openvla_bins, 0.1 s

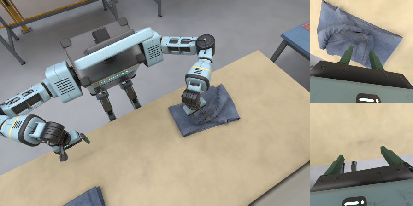R -382 218 915, 9 49 87, -86 48 -18, 110. L 236 50 1050, 33 36 87, -83 54 9, 48. Base. Camera 1058, -3 -51 -86

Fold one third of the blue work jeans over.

128 128 128 128 128 128 255 130 122 128 124 122 130 98 128 128 128
